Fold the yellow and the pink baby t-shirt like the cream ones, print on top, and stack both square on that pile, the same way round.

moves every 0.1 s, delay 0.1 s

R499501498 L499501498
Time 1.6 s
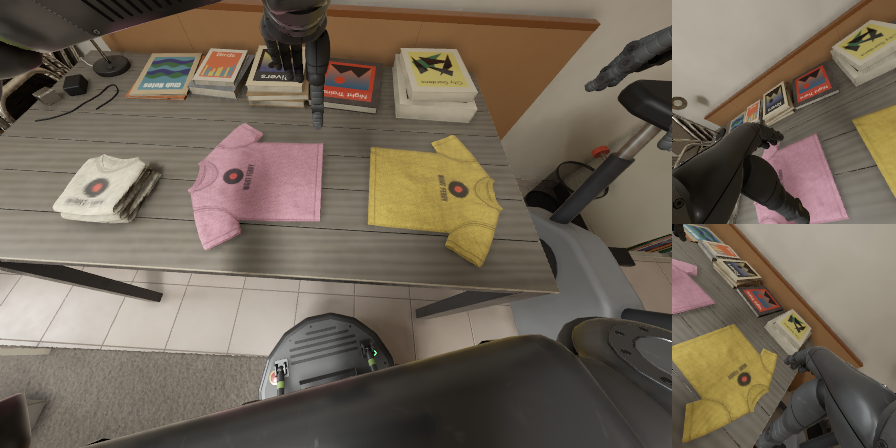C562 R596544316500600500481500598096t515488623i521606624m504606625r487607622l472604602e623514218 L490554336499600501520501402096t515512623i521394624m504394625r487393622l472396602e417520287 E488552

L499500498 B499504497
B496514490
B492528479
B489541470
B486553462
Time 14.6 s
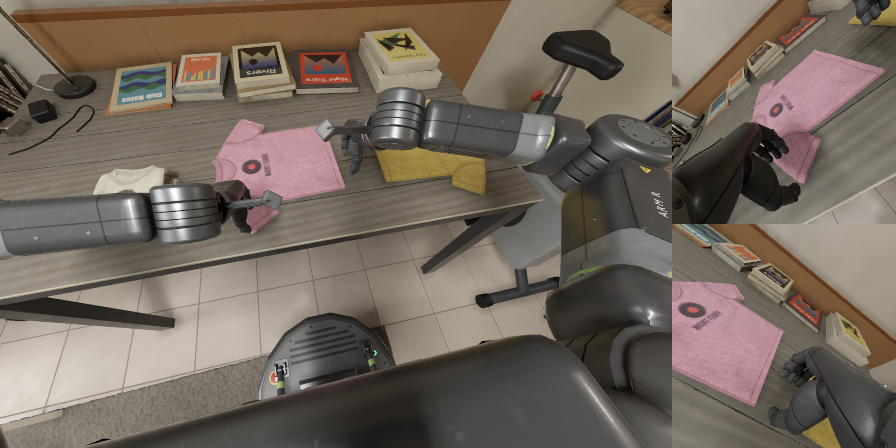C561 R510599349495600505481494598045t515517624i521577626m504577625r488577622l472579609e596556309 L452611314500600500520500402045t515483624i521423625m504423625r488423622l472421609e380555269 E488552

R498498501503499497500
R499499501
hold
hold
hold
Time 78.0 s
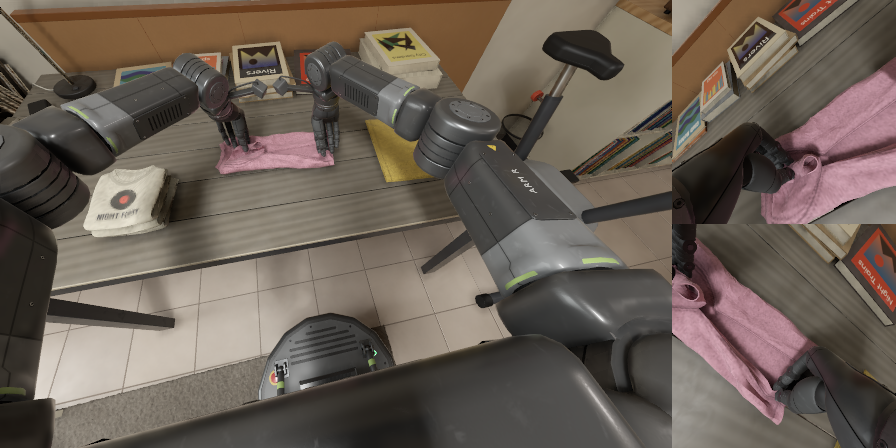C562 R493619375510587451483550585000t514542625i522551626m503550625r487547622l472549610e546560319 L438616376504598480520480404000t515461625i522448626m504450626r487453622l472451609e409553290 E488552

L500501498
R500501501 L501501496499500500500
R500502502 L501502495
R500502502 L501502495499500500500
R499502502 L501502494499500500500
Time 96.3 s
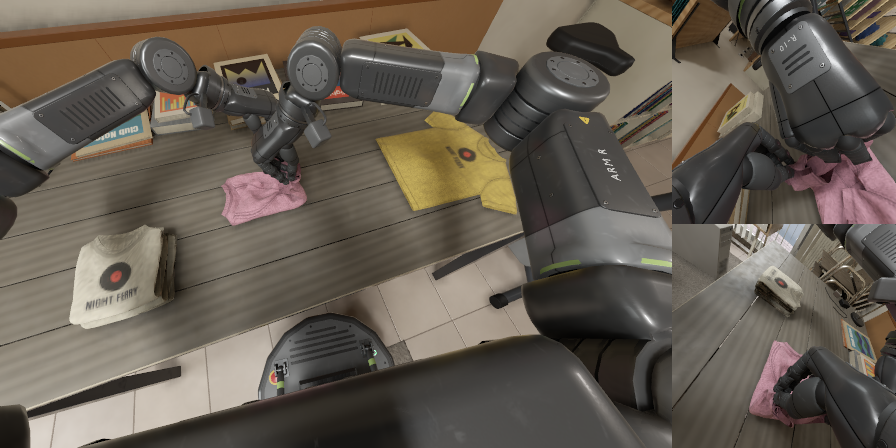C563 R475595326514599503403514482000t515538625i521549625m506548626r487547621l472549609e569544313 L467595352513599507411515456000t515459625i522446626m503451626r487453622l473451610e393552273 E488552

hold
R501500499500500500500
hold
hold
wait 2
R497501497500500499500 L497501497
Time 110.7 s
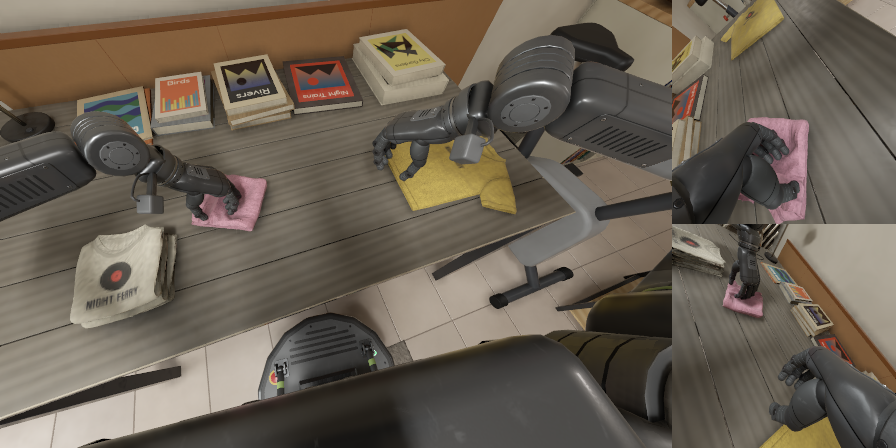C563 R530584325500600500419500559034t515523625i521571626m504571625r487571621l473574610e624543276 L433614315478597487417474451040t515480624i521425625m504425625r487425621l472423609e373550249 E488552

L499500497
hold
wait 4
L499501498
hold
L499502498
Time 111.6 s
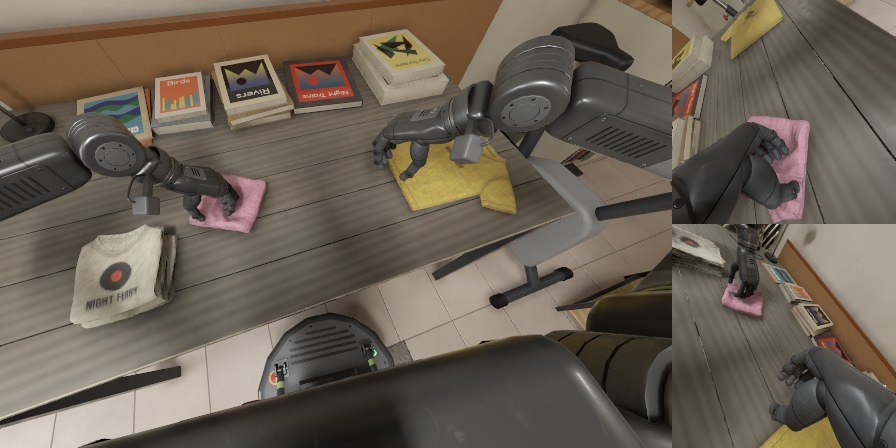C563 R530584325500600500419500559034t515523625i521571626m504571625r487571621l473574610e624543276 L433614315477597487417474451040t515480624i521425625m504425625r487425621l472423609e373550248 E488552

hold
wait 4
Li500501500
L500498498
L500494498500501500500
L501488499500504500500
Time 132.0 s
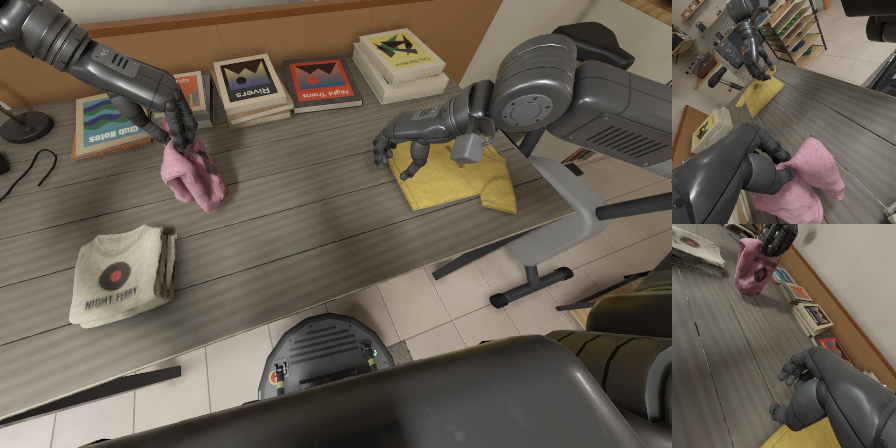C563 R530584325500600500419500559034t515523625i521571626m504571625r487571621l473574610e624543276 L433572327495600499401494484000t515462625i522448626m507448626r487453622l472451609e377538255 E488552

L501500510501482499500e508499511
L501500510501482498500
L501500509501482498500
L501501509501481498500
L501500509501482499500
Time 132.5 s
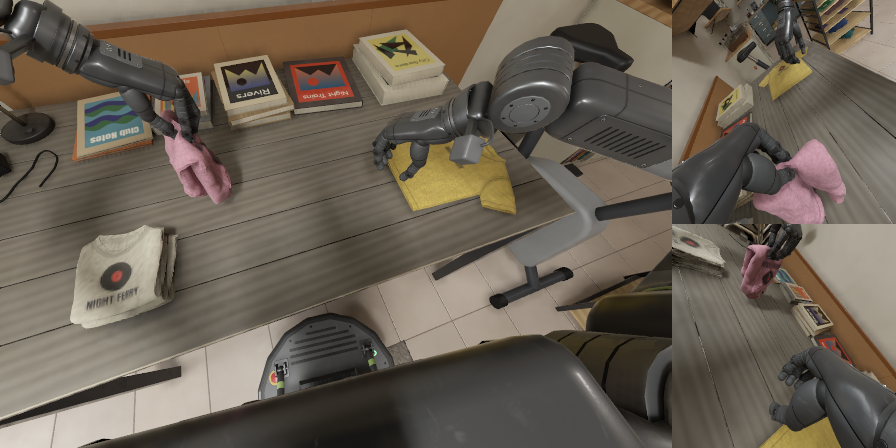C563 R530584325500600500419500559034t515523625i521571626m504571625r487571621l473574610e624543276 L433573333497600499409497458000t515462625i522448626m507448626r487453622l472451609e376538253 E488552

L501500509501482499500
L502500509501482499500
L502499509501482499500
L501499509502482499500e510496515
L501500509502482499500
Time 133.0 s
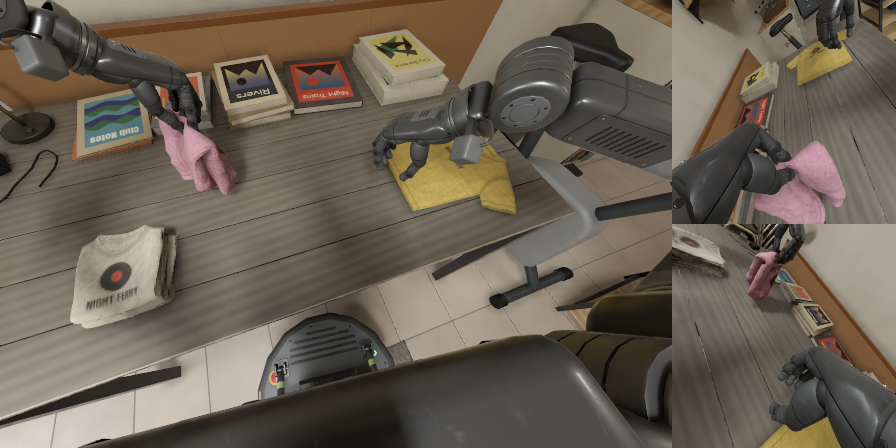C563 R530584325500600500419500559034t515523625i521571626m504571625r487571621l473574610e624543276 L434573339500600500429499429000t515462625i522448626m507448626r487453622l472451609e376535252 E488552

L501500509502481499500
L501501510501481499500
L501501511501480499500
L502501511501479499500
L502502511501479500500
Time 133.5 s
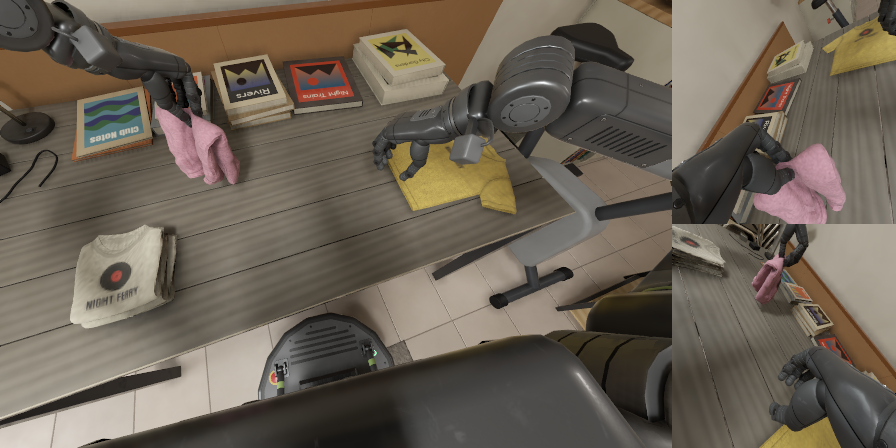C563 R530584325500600500419500559034t515523625i521571626m504571625r487571621l473574610e624543276 L434573345501600502456502410000t515462625i522448626m507447626r487453622l472451609e378532254 E488552

L501503511502479500500e517496523
L501503511502480500500e518497524
L502503511502480499500e518497523
L501503510502481500500
L501504508502481500500
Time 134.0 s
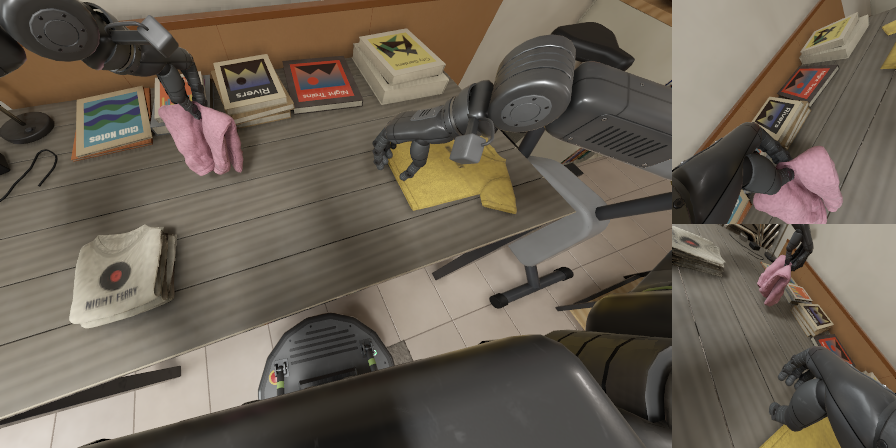C563 R530584325500600500419500559034t515523625i521571626m504571625r487571621l473574610e624543276 L435574351501600505490505401000t514462625i522448626m507447626r487453622l472451609e382528259 E488552

L501505506501482500500
L501506505501484500500
L501507504502486500500
L501508501503487500500
L502514497503488501500
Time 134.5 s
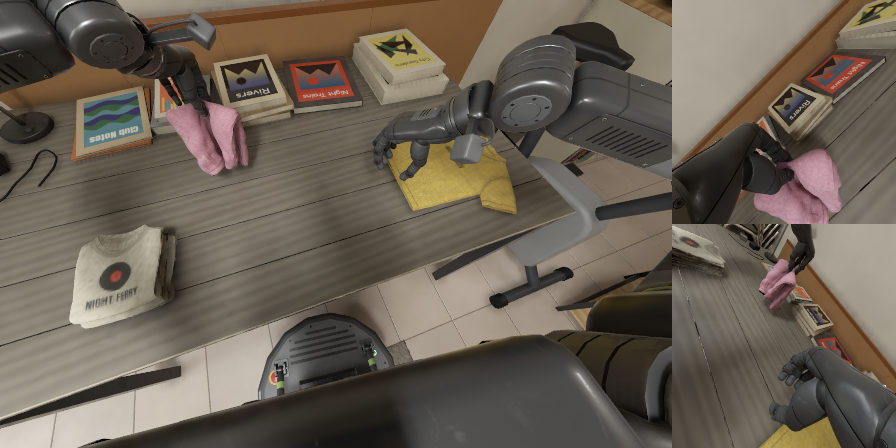C563 R530584325500600500419500559034t515523625i521571626m504571625r487571621l473574610e624543276 L435577355499600508518508402000t514462625i522448626m507447626r487453622l472451609e386527264 E488552

L502521494503489501500
L503526490504492502500e510515515
L504526487505495502500e507513511
L506522480506498502500
L508516474506499502500
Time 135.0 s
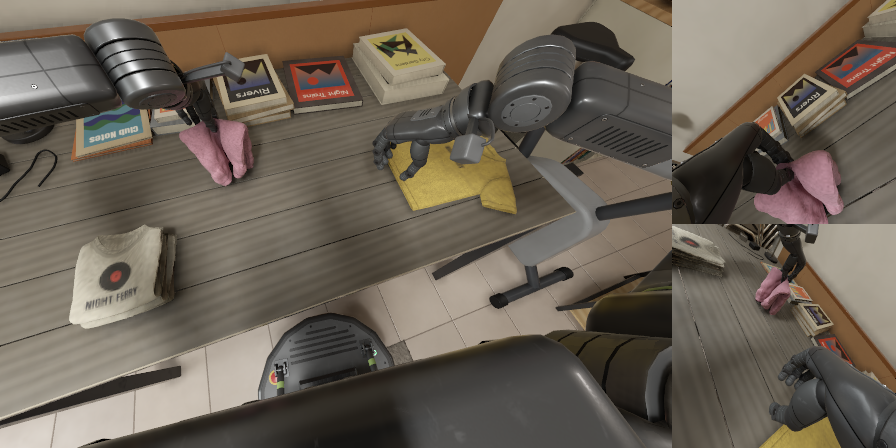C563 R530584325500600500419500559034t515523625i521571626m504571625r487571621l473574610e624543276 L436587352495599515532516406000t514462625i522448626m507447626r487453622l472451609e386531265 E488552

L510512469506500502500
L510511468506500502500
L510513469506500502500
L510515470506500503500e502514506
L509516472506500503500e503512507
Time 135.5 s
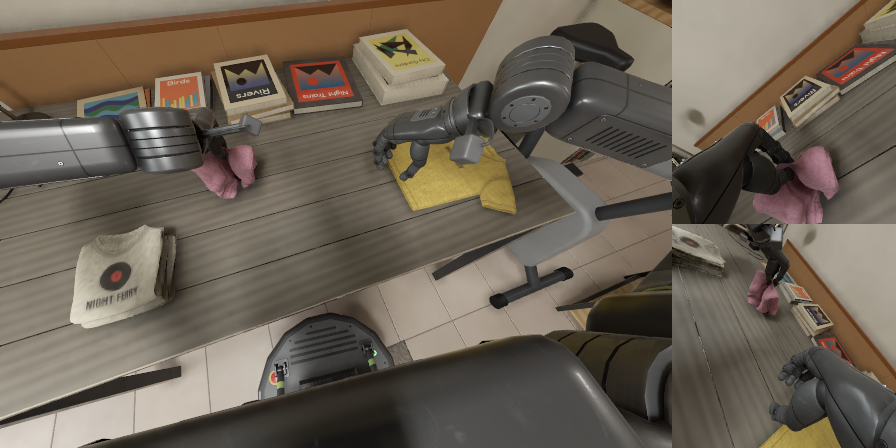C563 R530584325500600500419500559034t515523625i521571626m504571625r487571621l473574610e624543276 L441593339492596526531527409000t514462625i522448626m507447626r487453622l472451609e384536263 E488552

L509516473506500502500e505513508
L509517473505500502500
L509517473505500502500
L510518473505500502500
L509519474505500502500
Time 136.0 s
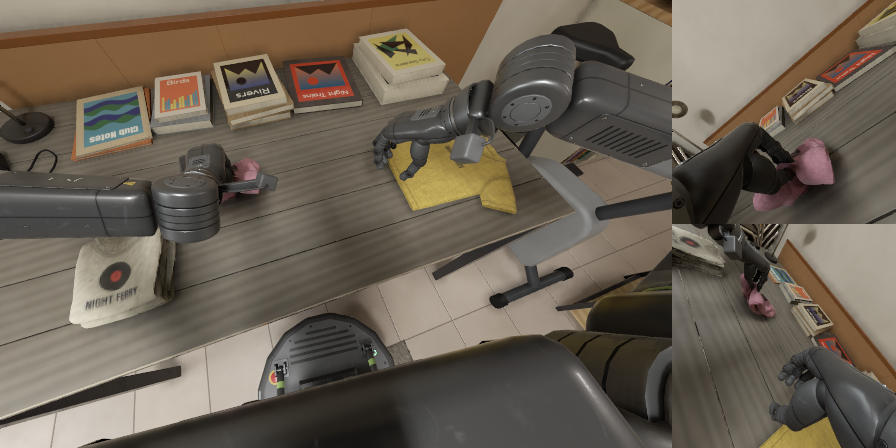C563 R530584325500600500419500559034t515523625i521571626m504571625r487571621l473574610e624543276 L444600327488593535530537412000t514462625i522448626m507447626r487453622l472451609e384541265 E488552

L509520475505500502500e509519510
L508521475505500502500e510519510
L509521476505500502500e511520510
L508522476504500502500e510522509
L508520478504500501500e510520507
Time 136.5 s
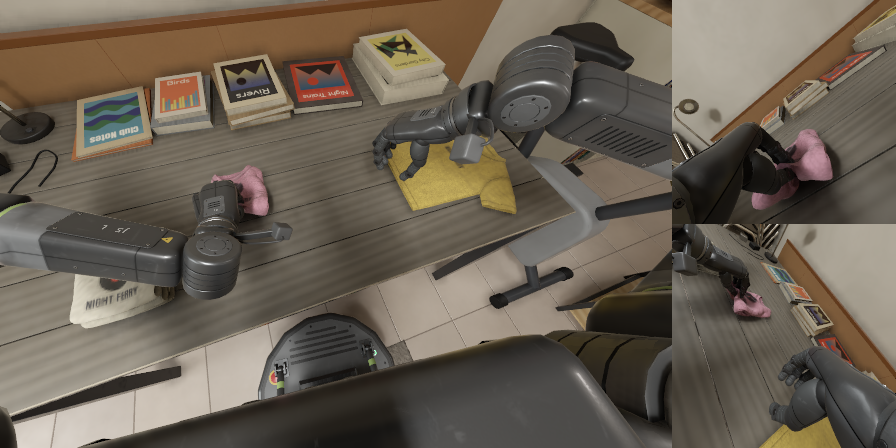C563 R530584325500600500419500559034t515523625i521571626m504571625r487571621l473574610e624543276 L449610315485589544529546416000t514462625i522448626m507447626r487453622l472451609e390553271 E488552

L507519481503500501500
L505515485502500501500
L503512488501500501500
L502507493
hold
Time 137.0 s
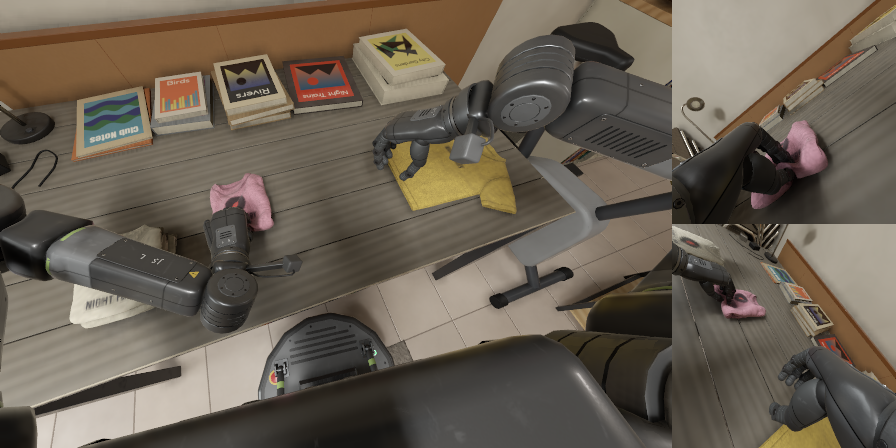C563 R530584325500600500419500559034t515523625i521571626m504571625r487571621l473574610e624543276 L451617308484587547528550418000t514462625i522448626m507447626r487453622l472451609e394561273 E488552

hold
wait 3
Lt505467483i497519491m498511494r500498500l500498500
L501500497498500499500t502487494i499502498m498499498r500493500l498490501
L501499497497500499500t501511500i499484500m498482501r498474502l499478501
L501499497496500499500t501521500i499479499m499478500r500475500l500478500
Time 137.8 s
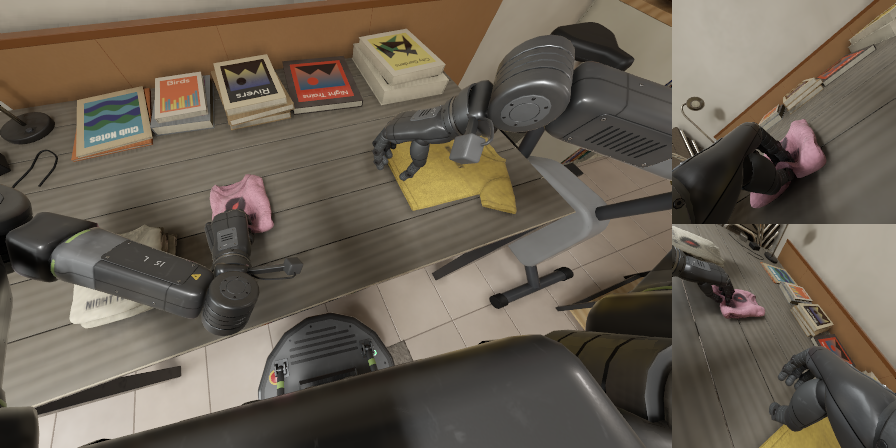C563 R530584325500600500419500559034t515523625i521571626m504571625r487571621l473574610e624543276 L451617308485588546528548417000t514460624i522446626m505444626r487448622l471445610e394560273 E488552

L501500497496500499500t501524501i499479499m499482499r501481500l501486499
L501501497495500498500t500513500i500489499m500493498r501493498l502492499
L501500496495500498500i500497500m500499499
L501500496495500498500t500499500
L501500496496500499500l500499500
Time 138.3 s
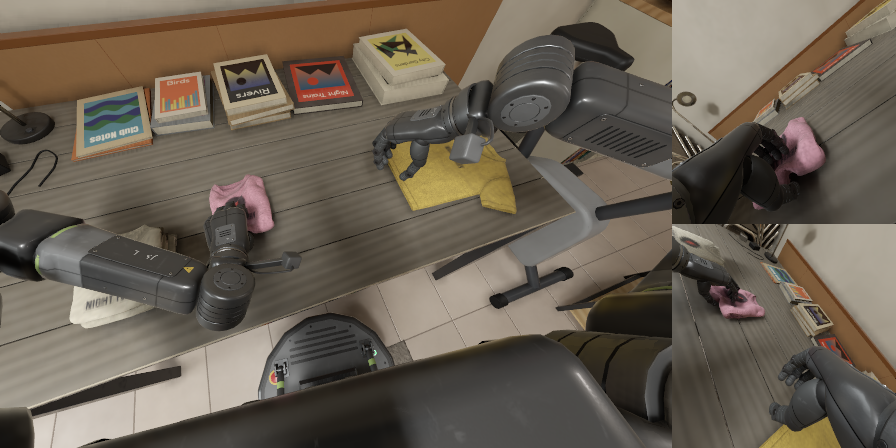C563 R530584325500600500419500559034t515523625i521571626m504571625r487571621l473574610e624543276 L452616307487591539530541414042t515482624i521425625m504425625r487425621l473424609e392558271 E488552

L501500495495500499500e495490497
L502499494495500499500
L502499494495500498500
L502499493496500498500
L502497491496500498500
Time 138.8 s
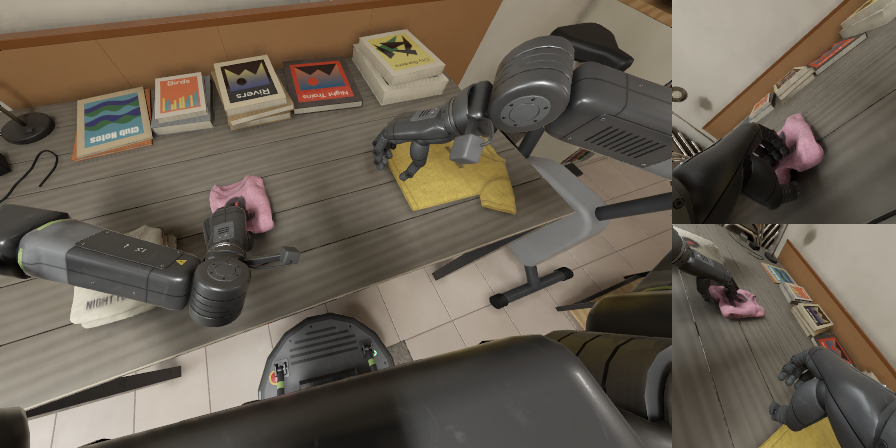C563 R530584325500600500419500559034t515523625i521571626m504571625r487571621l473574610e624543276 L452616305490595531531533411040t515481624i521425625m504425625r487425621l473424610e390556271 E488552

L504493489495500499500
L504491488495500499500
L504494491
hold
L501501498
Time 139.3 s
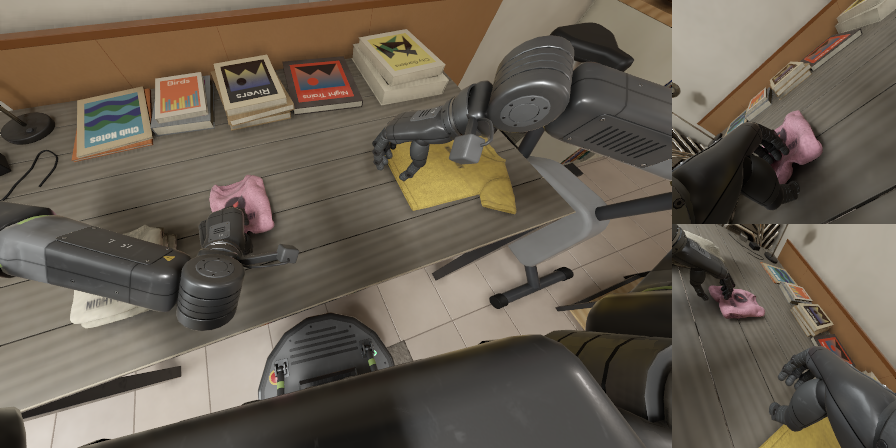C563 R530584325500600500419500559034t515523625i521571626m504571625r487571621l473574610e624543276 L454613301492596525531526409040t515481624i521425625m504425625r487425621l473424610e390555271 E488552

hold
hold
L499498497499502500500
L498494496498504500500
L497491496496506499500
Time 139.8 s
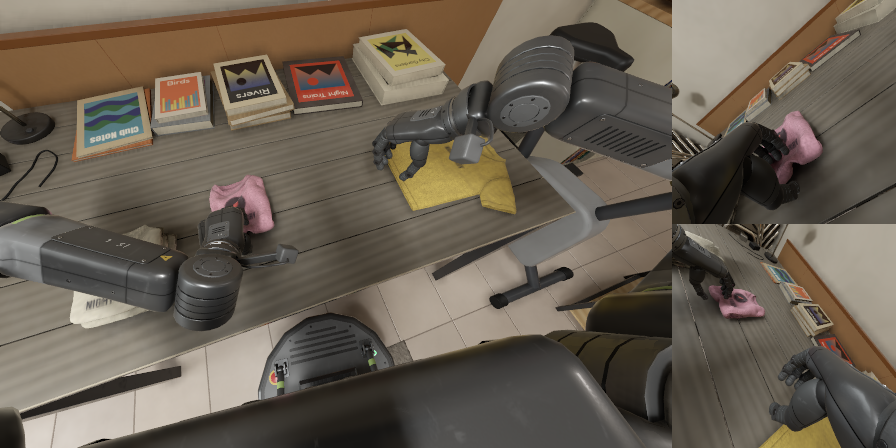C563 R530584325500600500419500559034t515523625i521571626m504571625r487571621l473574610e624543276 L453611301492597524529525408040t515481624i521425625m504425625r487425621l473424610e389553269 E488552

L498494496497505499500e486485487
hold
hold
hold
hold
R500500499 L505500492
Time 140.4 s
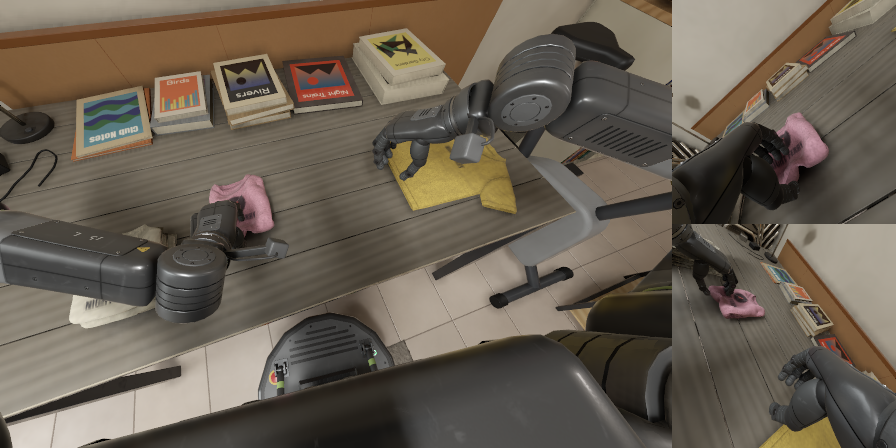C563 R530584325500600500419500559034t515523625i521571626m504571625r487571621l473574610e624543276 L451609302493597522527523406040t515481624i521425625m504425625r487425621l473424610e386549267 E488552

R501500500 L506500493 B499501501
R502500500 L507500494 B498502501
R503500500 L507501495 B497503501
R504499501 L507501497 B497504501
R505500503 L507501500500502500500 B497505502
R506500504500501500500 L507501504 B496506503
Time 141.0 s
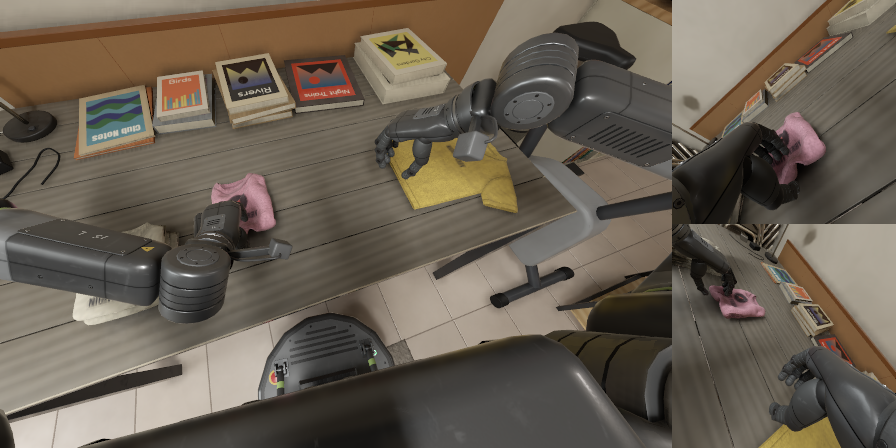C563 R532584326500600500419500559034t515523625i521571626m504571625r487571621l473574610e624543275 L454609302494597522525522406040t515481624i521425625m504425625r487425621l473424610e387549268 E488552

R507500504 L507501507 B495506503
R508500505 L508501507500500500500 B494507503
R509500505 L509501507 B494508503
R510500506500501500500 L510502508 B493508504
R510500507 L510501510500501500500 B492509504
